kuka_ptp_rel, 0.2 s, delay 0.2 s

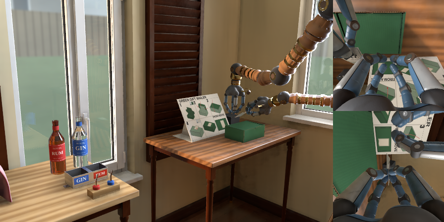R joints -52 -9 31 97 -34 -35 89, 715 -140 172, 89 -3 -46, 30 -72 63, 1, tips 0 -9 179, 13 0 176, 2 12 178, -10 1 179. L joints -23 38 3 59 -3 -95 -27, 762 -24 184, 3 0 -100, -68 73 -2, 20, tips 0 19 179, 19 0 179, 0 -20 179, -19 0 179. Torso joints 617. Base. Camera -479 1715 623, 72 -66 -21, -67 -74 1

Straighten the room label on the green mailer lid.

R: PTP_REL {A1 -0.39, A2 -0.97, A3 -3.57, A4 1.04, A5 -3.53, A6 -2.76, A7 4.33}
R: GRIP(0.0)
L: PTP_REL {A1 -1.43, A2 2.91, A3 -0.27, A4 -4.78, A5 0.04, A6 1.83, A7 1.79}
L: GRIP(19.2)
